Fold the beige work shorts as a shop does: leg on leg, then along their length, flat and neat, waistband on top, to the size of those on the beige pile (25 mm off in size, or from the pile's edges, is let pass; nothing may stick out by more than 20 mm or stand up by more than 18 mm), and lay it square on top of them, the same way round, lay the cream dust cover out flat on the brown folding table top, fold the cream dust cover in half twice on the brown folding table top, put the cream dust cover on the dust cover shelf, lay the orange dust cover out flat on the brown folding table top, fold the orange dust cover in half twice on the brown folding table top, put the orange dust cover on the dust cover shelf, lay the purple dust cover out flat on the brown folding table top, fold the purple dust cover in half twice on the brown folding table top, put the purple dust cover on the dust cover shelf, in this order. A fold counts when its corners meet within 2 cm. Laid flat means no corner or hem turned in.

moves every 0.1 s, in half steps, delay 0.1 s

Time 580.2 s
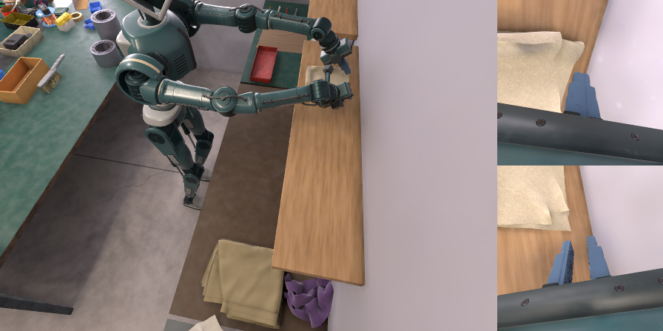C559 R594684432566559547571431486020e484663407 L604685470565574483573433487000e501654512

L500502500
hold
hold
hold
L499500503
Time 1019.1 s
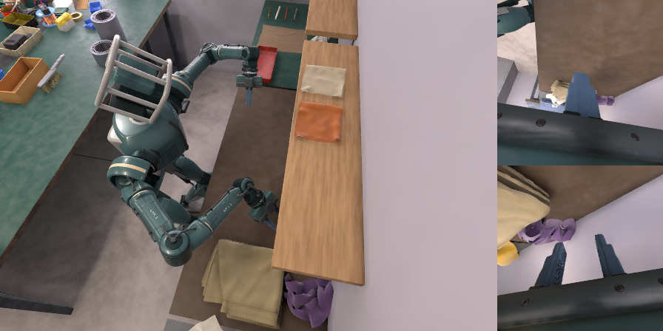C559 R536750330565565460557493581040e451702297 L502726463496582443600500492000e454714540

R544528461
R542526462499502503500
R541524460499502503500
R542526457498502501500
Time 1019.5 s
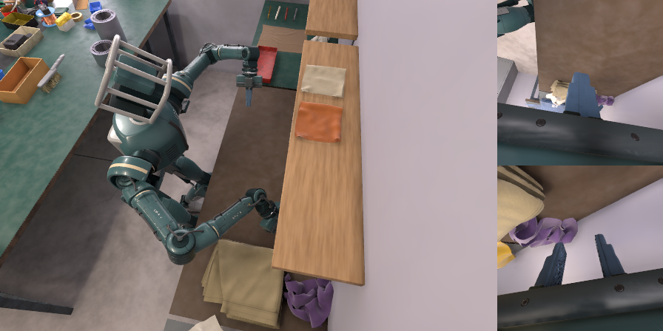C559 R545756321562566458559495581040e454705300 L502726463496582443600500492000e454714540

R540524454498502501500
R537524453498504501500
R536522451498504501500
R536522454497502502500
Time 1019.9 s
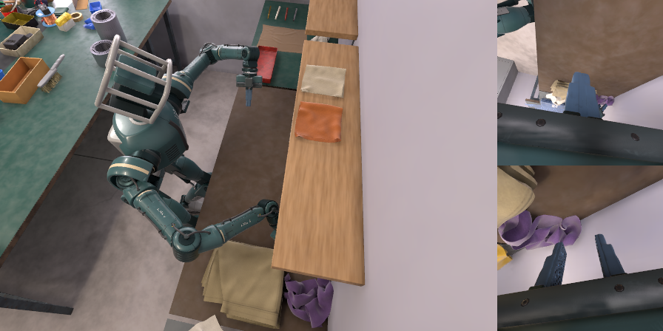C559 R554761311561566456561497579040e457709303 L502726463496582443600500492000e454714540

R532518456
R526514462498502501500e512506514
R520510470e513502511
R514508480
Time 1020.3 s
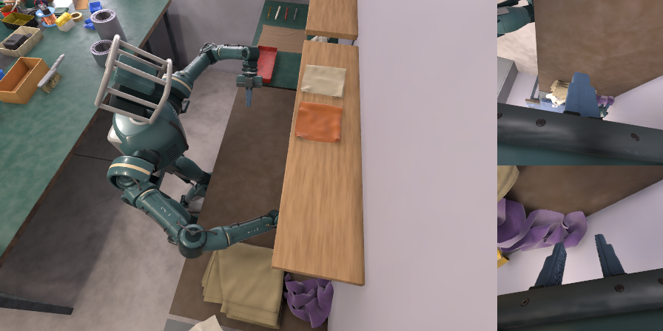C559 R561765302559566454562499578040e460710306 L502726463496582443600500492000e454714540

R506504490
hold
hold
R500500500
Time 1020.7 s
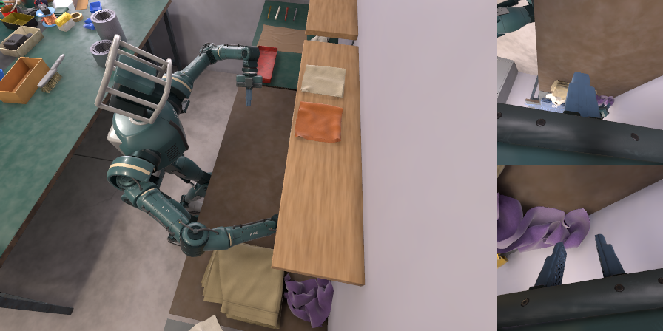C559 R562766301559566454562499578040e460711306 L502726463496582443600500492000e454714540

R502500499500500500492
R503504494501502502500
R506508490
R509512483501502502500
R512516477500504500500
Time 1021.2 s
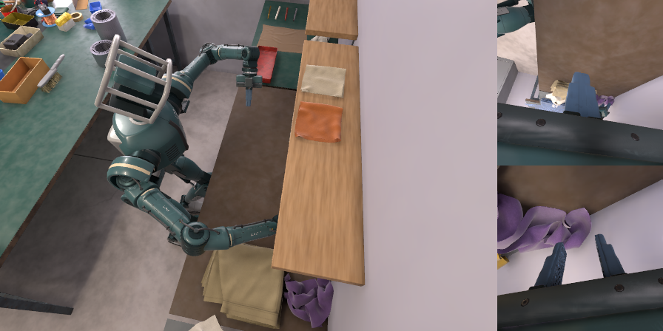C559 R563767299558567454563499578040e461712308 L502726463496582443600500492000e454714540

R513520474500504500500
R513520474501504502500
R513520474501504502500
R514520476501504502500
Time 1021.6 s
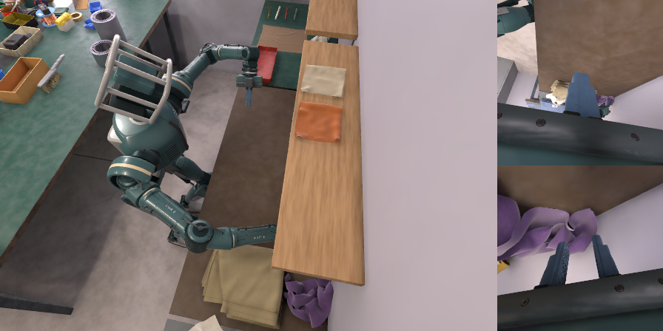C559 R566771293556568452565499576032e464716311 L502726463496582443600500492000e454714540

R511522480501504502500
R511524482501506502500
R512526484
R514528488500502500500
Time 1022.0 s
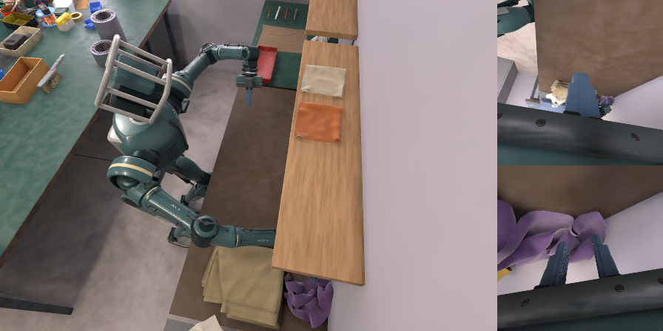C559 R569776289553569451568500573032e468720318 L502726463496582443600500492000e454714540

R512526489500502500500
R509522492
R504518495500502500500
R501514497
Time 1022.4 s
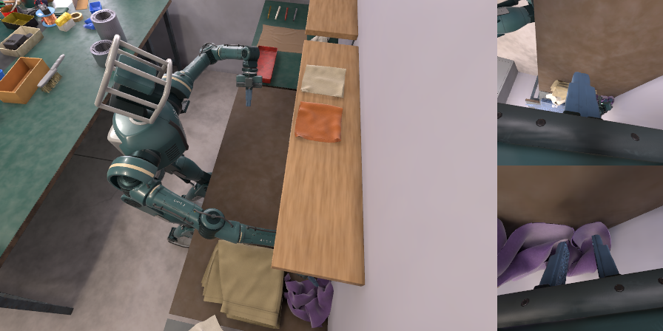C559 R571782287552569450569500572032e471725327 L502726463496582443600500492000e454714540

R500508500
hold
hold
hold
hold
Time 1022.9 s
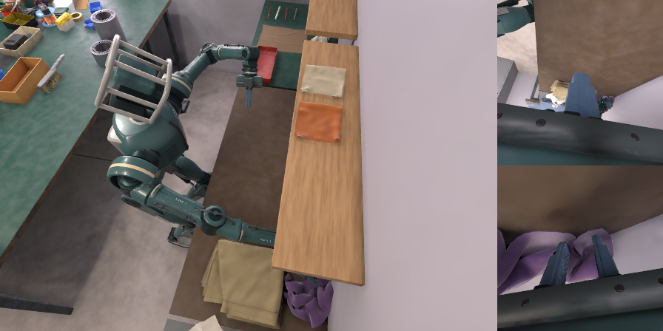C559 R571783287552569450569500572032e471726328 L502726463496582443600500492000e454714540

R500500500500500500496
hold
R500500500500500500496
hold
R500500500500500500496
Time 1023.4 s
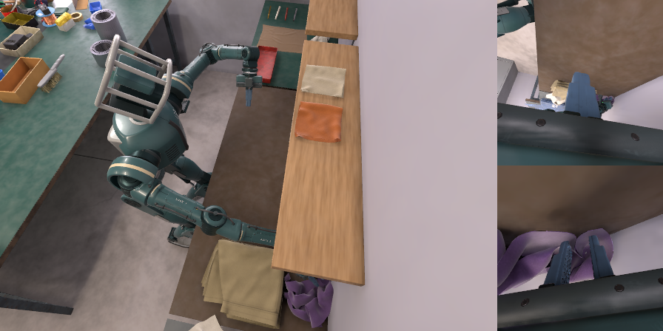C559 R571783287552569450569499572024e471726328 L502726463495582443600500492000e454714540

hold
R500500500500500500496
hold
R500500500500500500496
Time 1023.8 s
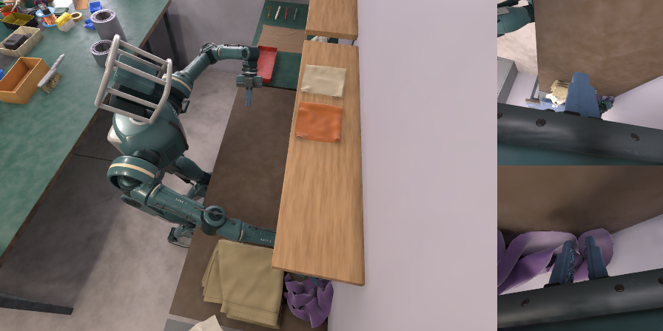C559 R571783287552569450569500572016e471726328 L502726463496582443600500492000e454714540

hold
R500500500500500500497
hold
R500500500500500500497
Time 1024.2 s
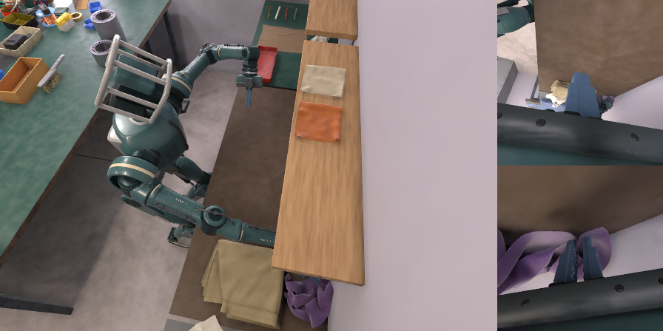C559 R571783287552569450569500572009e471726328 L502726463496582443600500492000e454714540

hold
R500500500500500500497
hold
hold
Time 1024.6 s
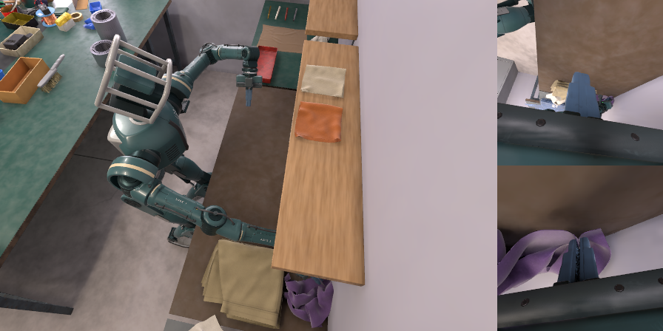C559 R571783287552569450569500572002e471726328 L502726463496582443600500492000e454714540

R500500500500500500506
hold
hold
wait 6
R500486504500496500500 L499500498498500501540
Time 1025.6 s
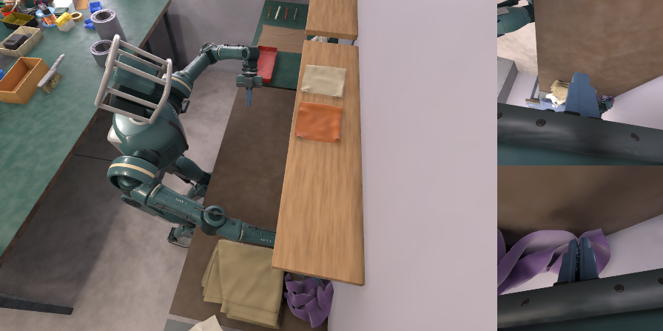C559 R571783287552569450569500572002e471726328 L502726463496582443600500492000e454714540

R497472511500494500500 L499502498496500500540
R493462525499492498500 L499502498496498500540
R493458543499490498500 L501504497496498500533
R494460554499488498500e481460463 L500506496494498501500
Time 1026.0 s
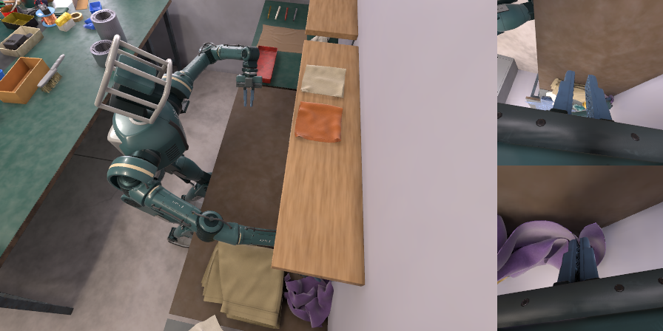C559 R570776292556568453565499576002e467719317 L502726462496580440600500493030e453714540

R496466558499486498500 L500506496494498501500
R499472563499484498500 L499504498494498501500
R503478565499484498500 L501502497494498501500
R504480567499484498500 L502504499496498500500
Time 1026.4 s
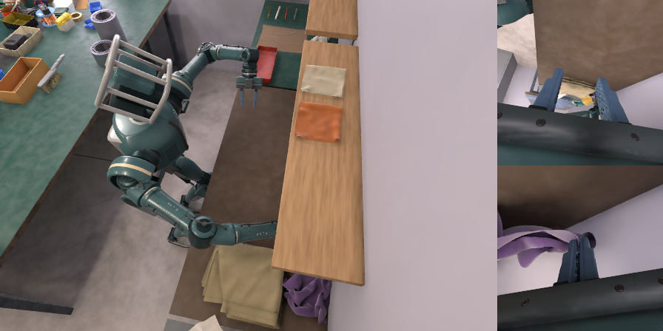C559 R570770304561567458557499582002e465714313 L502727462496577437600500494045e450714541

R503484570499486498500 L502504499496498500500
R504486567501486497500 L499502498496498500500
R505486569501486497500 L499502498496498500500
R502486568499488498500e509486511 L502504499496498500500
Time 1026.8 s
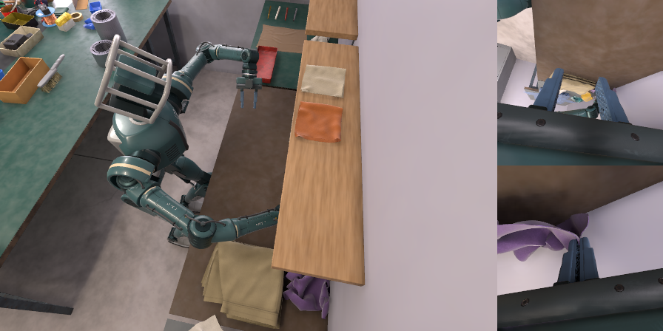C559 R570766318566566465548499588002e465712313 L502728461497575434600500496045e449714542

R501488569499488498500e510486513 L502504499496500500500
R501490566499488498500 L501502497496500500500
R500490567499486498500 L501502497496498500500
R498492568499486498500 L499504498495498499500
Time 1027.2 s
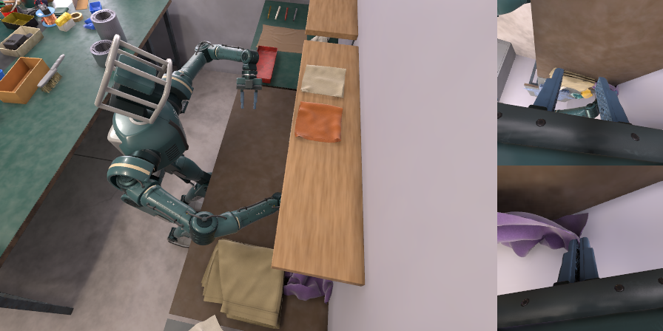C559 R570764333570564470540499592002e467710316 L502728461497573432600500496045e447714542

R498494568500486500500 L499504498493498500500
R496496569500488500500 L502502499494498501500
R494496570500488500500 L502502499494498501500
R493496569500488500500 L501502497496498500500
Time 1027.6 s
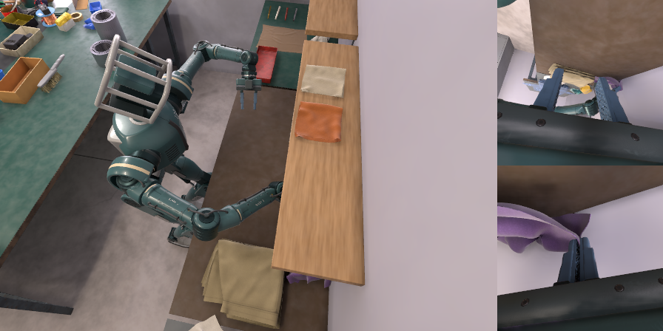C559 R569762348573564477531499595002e469709320 L502729461498570428600500498045e445713543

R493496569500488500500 L501502497495498499500
R491498568500488500500e509490520 L501502497493500500500
R487498570500486500500 L499504498494500501500
R484496569500486500500 L502504499494498501500
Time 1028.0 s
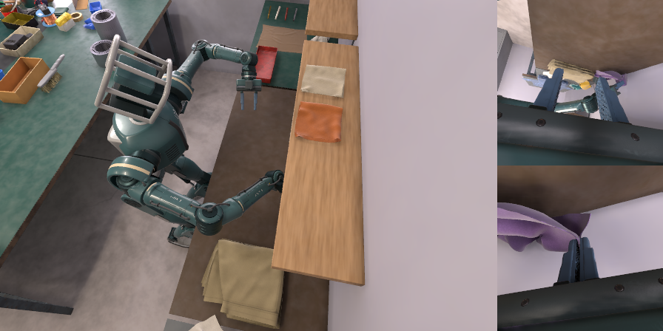C559 R566762365575564485520499598002e472708324 L502730460499566425600500499045e444712544

R482496566500486500500 L501504497494498501500
R476494562500486500500 L502502496493498500500
R470492559500484500500 L501502497493498500500
R460488551501488502500 L501504497493498500500
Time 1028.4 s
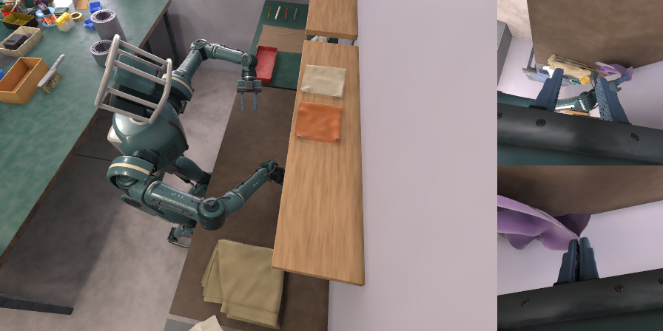C559 R562761378576564492511499599002e473707327 L503730459500562422600500500045e442712544

R453484543501494502500 L501504497493498500500
R448480535501496502500 L502502496493498500500
R447478528501496502500 L501502497493498500500
R445476525501496502500 L501502497
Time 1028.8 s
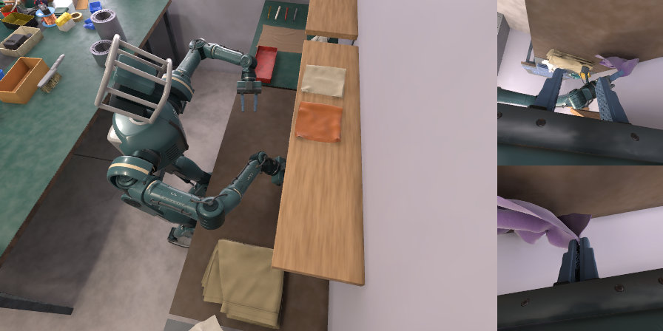C559 R551757386576565497505499600002e472704325 L503731459501558419600500501045e440711545

R443474526499496503500 L501502497496498500500
R443472521e494474494 L501502497496498500500
R444470519499498503500e495470499 L501502497496500500500
R446470518501496502500 L500502496493500500500
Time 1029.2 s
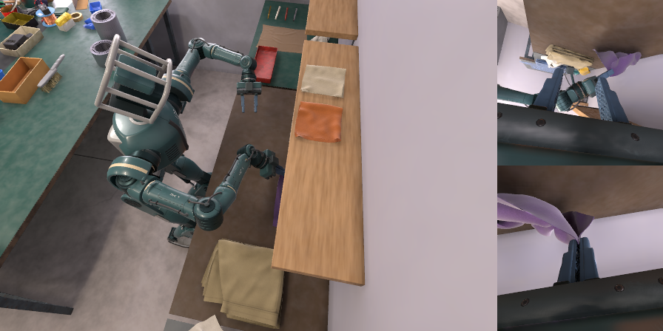C559 R539751391576565499503499600002e470699323 L503731458502555417600500503045e439711545

R446468518501496502500 L501504495493498500500
R446462515499496503500 L500502496496498500500
R450458513 L501502497496498500500
R456454507504500502500 L501502495493498500500
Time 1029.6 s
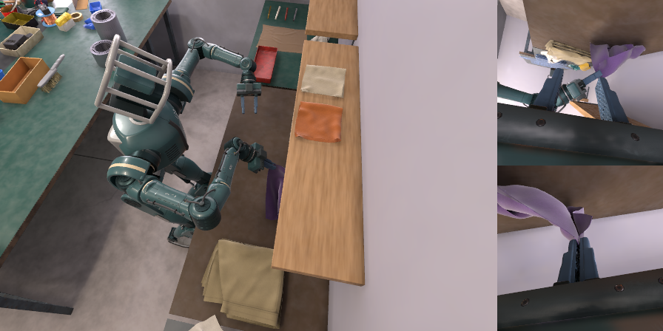C559 R527743394575566501500499600002e469694322 L503732457503552414600500503045e439710545

R460450502507502505500 L502502492493498500500
R462448499508502507500 L501502490496500500500
R465444495510502506500 L498504489496500500500
R468444493510502506500 L500504488493500500500
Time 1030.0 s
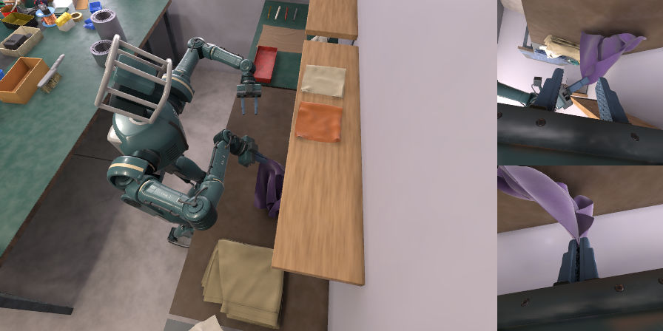C559 R518732395572569504501493600002e465688318 L503733456503548412600500504045e439711545

R472442491508504507500 L500502488
R473440490508504507500 L500502488496498500500
R474440487510504506500 L499502487496498500500
R475440489510502506500 L498502485495500499500
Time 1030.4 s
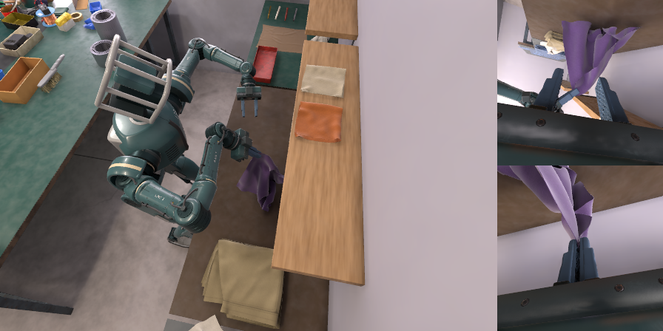C559 R511719392569572507504486599002e460683314 L503733453504544410600500505045e439711545

R480440489508502507500 L501502486493500500500
R483438487508504507500e477474488 L501504486494498501500
R485438486510504506500e475474489 L500504484496498500500
R488436486513504506500 L498504485495500499500
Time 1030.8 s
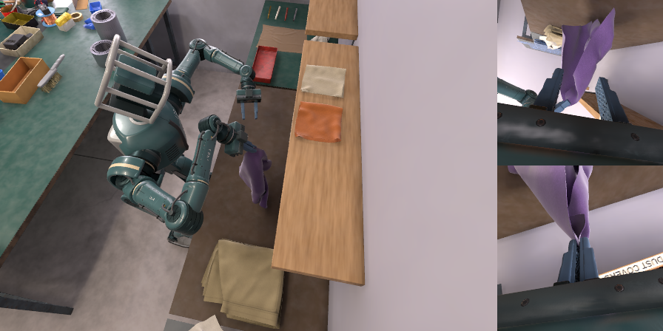C559 R507706390566574511507480598002e455678311 L504734450505540408600500506045e440712545

R490436487518506508500 L500504484495500499500
R491436484518506508500 L499504482496498500500
R491436484518506508500 L500506479496498500500
R491436484519506510500 L500508479493500500500
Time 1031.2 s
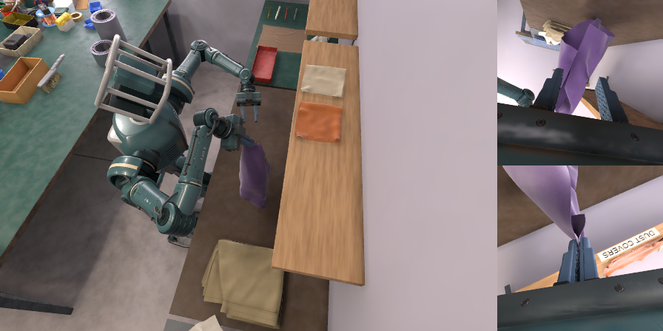C559 R505691386562576518512468594002e452676309 L503735446506537407600500506045e442714544

R492440486519506510500 L501508481493500500500
R492446486518506508500 L499506482496498500500
R495452487516506507500 L499504482496498500500
R498462489513504506500 L499504487
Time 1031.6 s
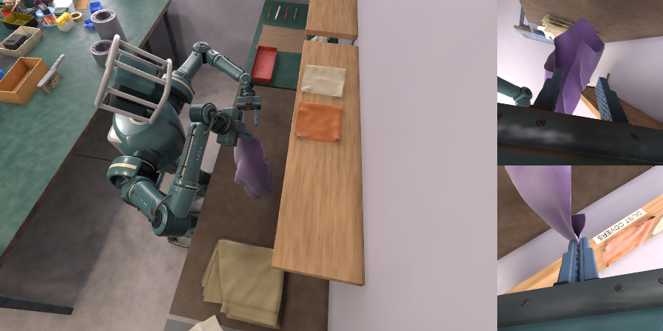C559 R503679383558577526519456588002e450674308 L503736442507532406600500507045e444716544

R499476494509504504500 L499504491
R498488497
Re493492500
hold
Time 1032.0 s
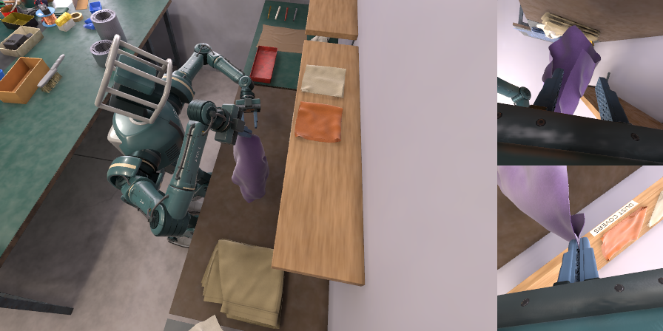C559 R502674382556577529522452585002e449673308 L503737440507532405600500507045e445717543

hold
hold
hold
hold
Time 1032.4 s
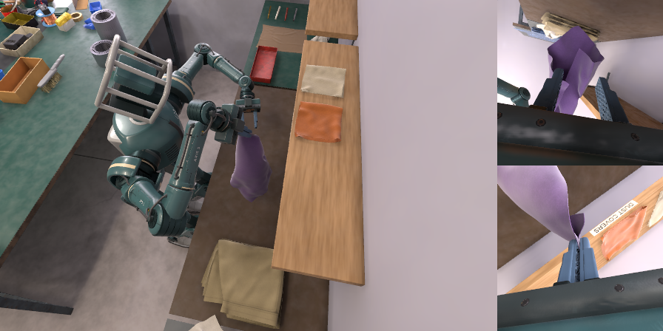C559 R503674382556577529522452585002e448673308 L503737440507532405600500507045e445717543

R502502499
hold
hold
hold
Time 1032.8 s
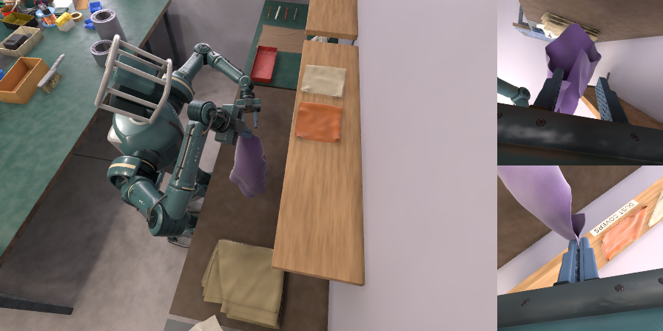C559 R503674382556577529522452585002e448673308 L503737440507532405600500507045e445717543

hold
hold
hold
hold
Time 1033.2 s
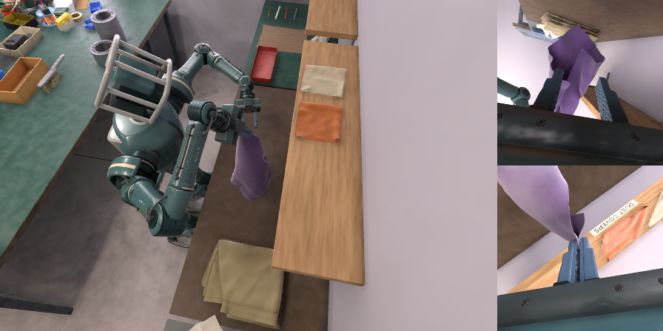C559 R503674382556577529522452585002e448673308 L503737440507532405600500507045e445717543

hold
hold
hold
hold
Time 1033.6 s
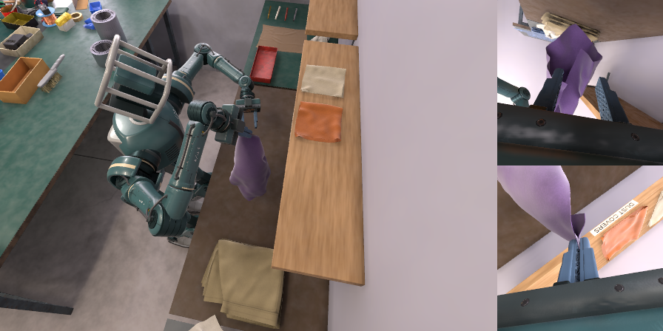C559 R503674382556577529522452585002e448673308 L503737440507532405600500507045e445717543

hold
hold
hold
hold
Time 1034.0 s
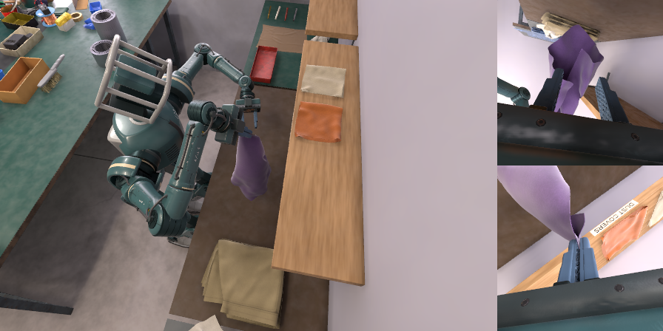C559 R503674382556577529522452585002e448673308 L503737440507532405600500507045e445717543

hold
hold
hold
hold
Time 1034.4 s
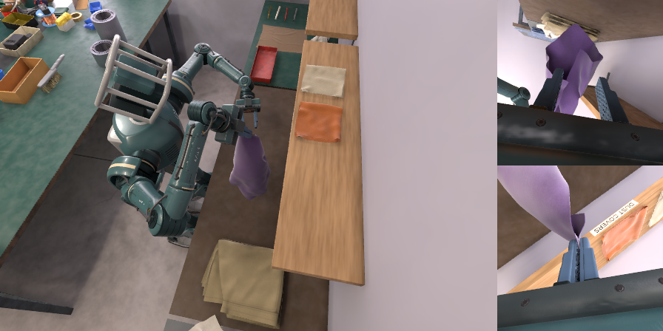C559 R503674382556577529522452585002e448673308 L503737440507532405600500507045e445717543

hold
hold
hold
hold
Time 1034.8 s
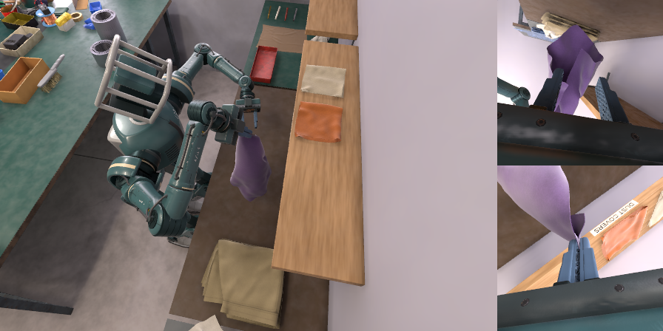C559 R503674382556577529522452585002e448673308 L503737440507532405600500507045e445717543

hold
hold
hold
hold
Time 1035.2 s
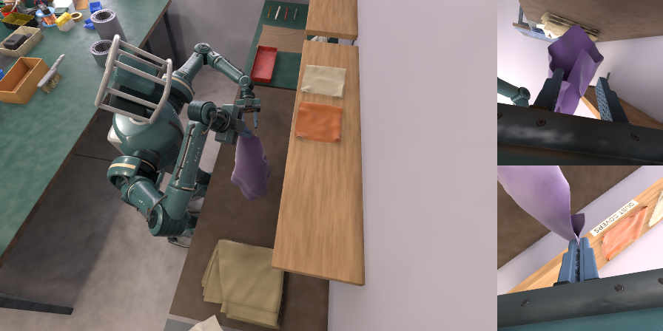C559 R503674382556577529522452585002e448673308 L503737440507532405600500507045e445717543

hold
hold
hold
hold
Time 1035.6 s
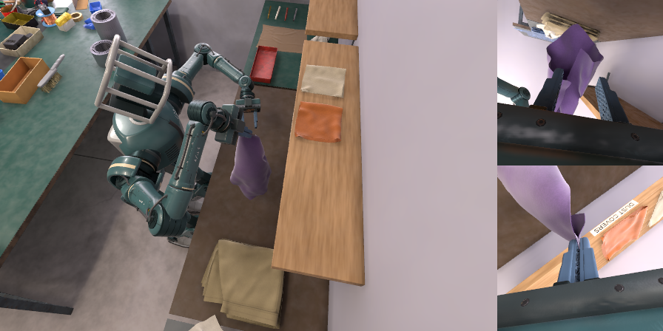C559 R503674382556577529522452585002e448673308 L503737440507532405600500507045e445717543

hold
hold
hold
hold
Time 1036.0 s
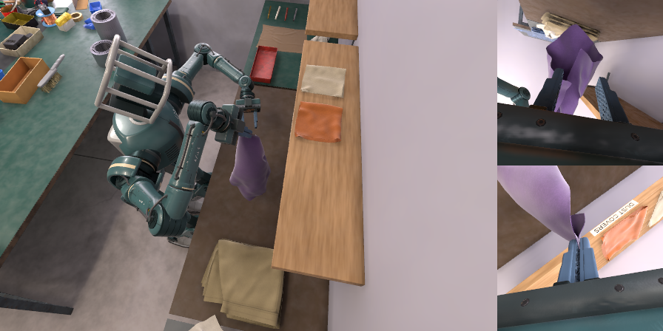C559 R503674382556577529522452585002e448673308 L503737440507532405600500507045e445717543

hold
hold
hold
hold
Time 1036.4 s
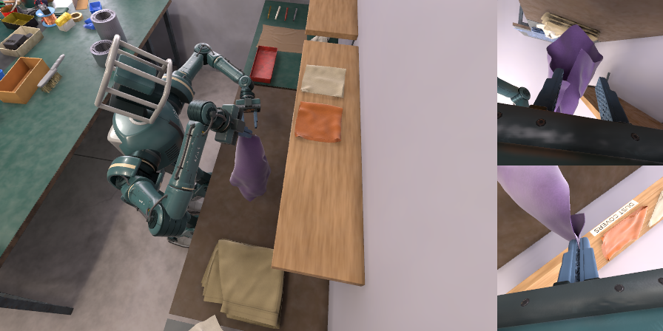C559 R503674382556577529522452585002e448673308 L503737440507532405600500507045e445717543

hold
hold
hold
hold
R501500502500496500500 L501500502498502501500
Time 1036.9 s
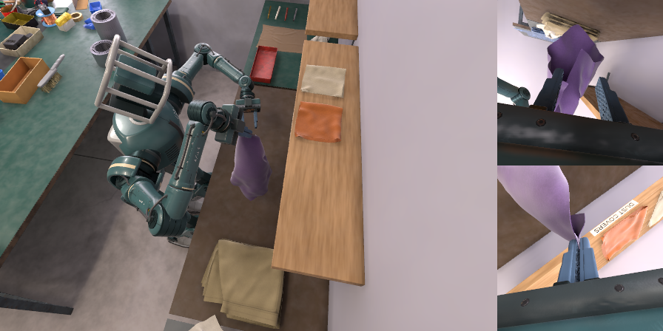C559 R503674382556577529522452585002e448673308 L503737440507532405600500507045e445717543

R500500504500490500500 L503498501498504501500
R502502508500484500500 L504494502499508503500
R503504510500480500500 L505492504498510504500
R504504511500478500500 L506492503498510504500
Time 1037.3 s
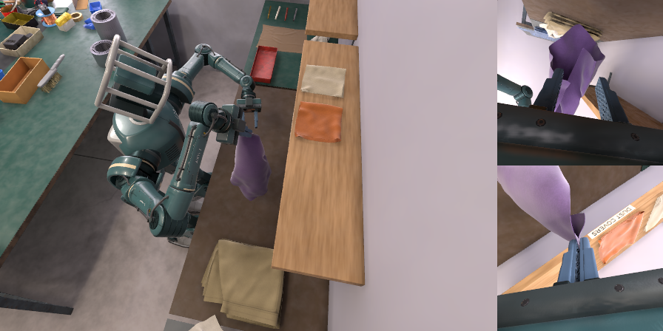C559 R503675383554577533515452587002e450675308 L504736441502531405600502503045e447718542

R503504512500478500500 L505492501498510504500
R503504512500478500500 L505490501499510505500
R503504512500478500500 L504492502499510505500
R504504511500478500500 L504494502498508504500
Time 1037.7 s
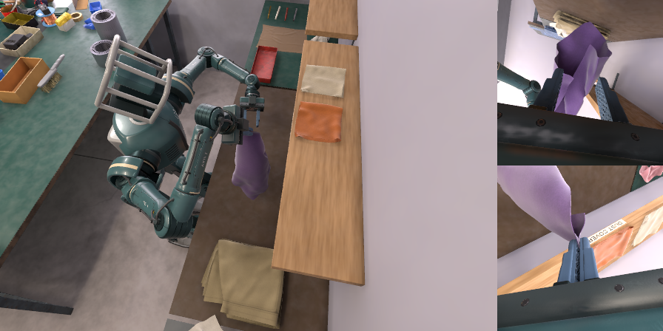C559 R504676386547578542500452588002e452678308 L505734441494529404600506495045e450721541

R503504512500478500500 L503492501498510504500
R503504512500478500500 L503492501498510504500
R504504511502478499500 L503494501499510505500
R504506511501478502500 L500494500500510504500
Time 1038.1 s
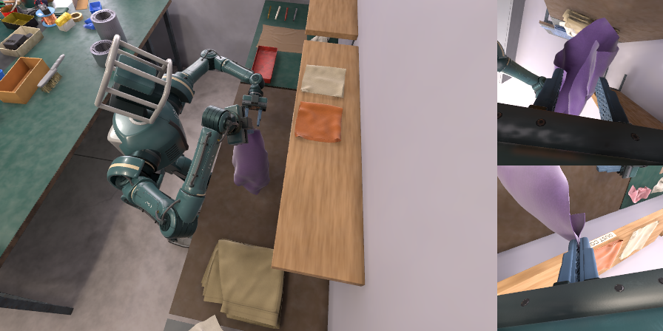C559 R504677388540578549485453587002e455681310 L506733441486527405599508488045e454723539

R503504512500478500500 L500494500499510503500
R503504512500478500500e509504508 L500492500498510504500
R503504512500478500500 L500492500499510505500
R503504512500478500500 L499494498499510505500
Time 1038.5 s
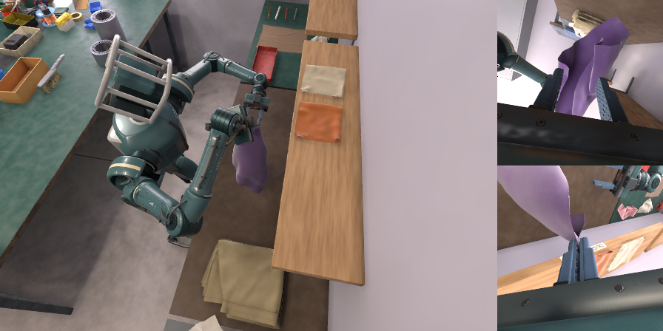C559 R505678391530578555471452583002e458682312 L506731441478525406597511480045e457725536

R503504512500478500500 L496494498500510504500
R503504510500480500500 L497494495500508504500
R503504510500478500500 L496494493500508504500e514496492
R503502512500478500500 L495494491499510505500
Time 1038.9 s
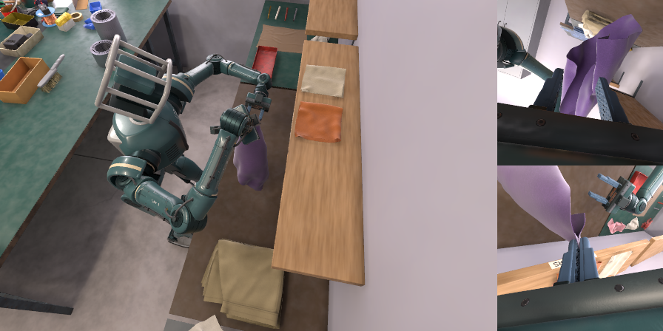C559 R506678393521578559458452577002e461684315 L505730441471524408595515474045e461726534

R503504512500478500500 L496494489500510504500
R503506512500478500500 L495494487500510504500
R504504511500480500500 L496494486500510504500
R504504511500480500500 L495494484500510504500
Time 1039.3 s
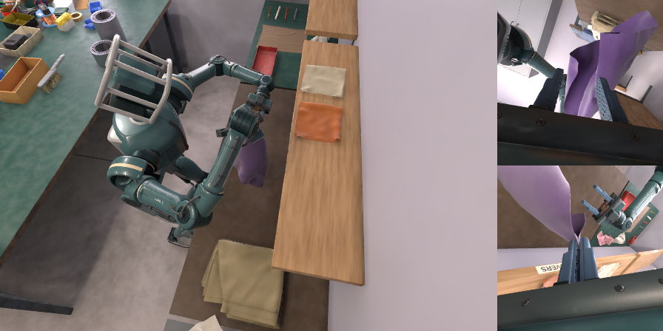C559 R506679396511578562446452569002e464685319 L504728438463523410592518466045e465727531

R503504512500478500500 L494496482500510504500
R502504511500478500500 L493496481499510505500
R503504512500478500500 L493494481499508505500
R503504510500480500500 L494494482500508504500
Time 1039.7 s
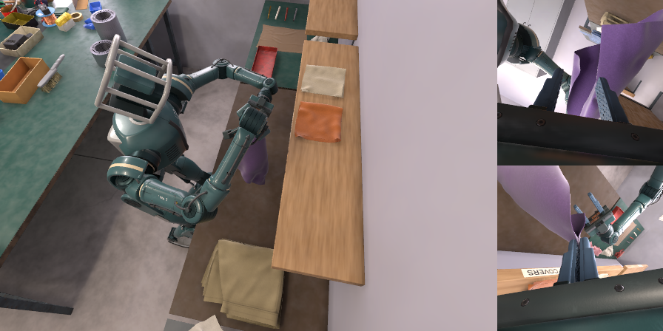C559 R507680398500578563435452559002e467686324 L503727434455521413589522459045e469728527

R503504510500482500500e505496516 L495496484499508503500
R502502508502488499500e504496511 L497498488499506503500
R500500504500492500500 L498496492
R501500502 L498498497
